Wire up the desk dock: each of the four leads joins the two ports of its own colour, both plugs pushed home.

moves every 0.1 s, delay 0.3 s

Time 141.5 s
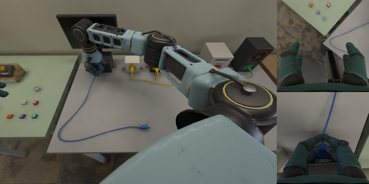C555 R445618365496600498400496500000t519495630i519504631m481515631r481485631e517563335 L396565287500600500577500564112t519566631i519434631m481434631r481566631e390522212 E460555

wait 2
R501500499t500535470i500454448m500451454r500549454
R500500500t500526481i500462466m500459470r500541469
Rt500503495i500490491m500483491r500517491
Rt500485501i500514500m500504500r500496500
Rt500482501i500519500m500508500r500493500
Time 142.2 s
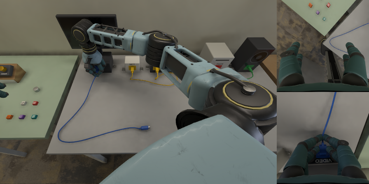C555 R445618363496600498400496500000t518495630i519504631m481515631r481485631e518563334 L396565286500600500577500564112t519566631i519434631m481434631r481566631e390521210 E460555

R501498498t500482502i500520501m500508501r500493500
R502488491t500493501i500511501
R504478482500501500500t500499500i500503500m500502500r500499500
R508472469500504499500t500502500i500499500
R513472457500509498500m500499500
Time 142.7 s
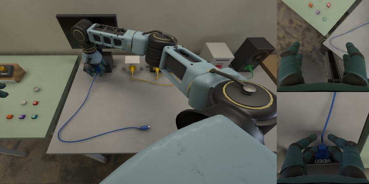C555 R445618363496600498400496500032t519476631i519523631m481522631r481477631e519563334 L396565286500600500577500564112t519566631i519434631m481434631r481566631e390521210 E460555

R525477448500518496500
R534484446499525495500
R530491459499522495500
R519495476
hold
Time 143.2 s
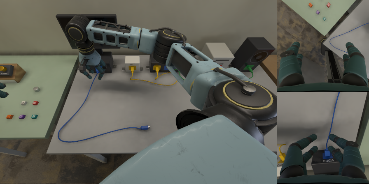C555 R450609349498600499401498512029t519478631i519523631m481522631r481478631e525562337 L396565286500600500577500564112t519566631i519434631m481434631r481566631e390521210 E460555

hold
hold
hold
hold
R500500499 B499500500
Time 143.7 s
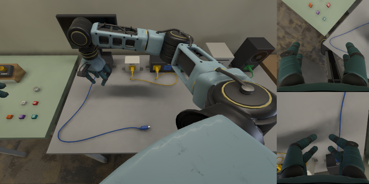C555 R456607341501600499404501527029t519478631i519523631m481522631r481478631e531563338 L396565286500600500577500564112t519566631i519434631m481434631r481566631e390521210 E460555

R498500500 B497499500
R496500502 B495498500
R494499503 B494497500
R491499504 B492496500
R488499505 B490495500
R487499506 B489495500
